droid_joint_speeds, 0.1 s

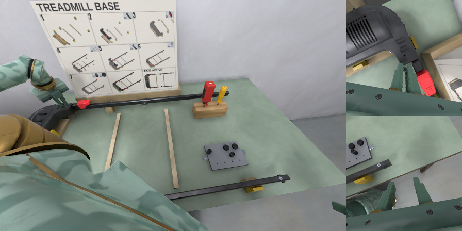R joints -11 66 20 132 -135 88 -24, 405 -354 153, 43 24 -87, 51 -86 1, 40. L joints 102 114 -103 85 -131 87 42, 211 756 135, -1 28 -96, 100 3 0, 8. Torso joints 298. Base. Head 32 50. Camera 147 41 549, 54 34 -77, 53 -85 0

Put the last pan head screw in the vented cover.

[0.04, 0.02, -0.05, -0.01, 0.00, -0.01, 0.02, 0.63, 0.03, -0.10, -0.11, -0.25, 0.08, -0.12, 0.05, 1.00, 0.000, 0.000, 0.000, 0.00, 0.00, 0.00]
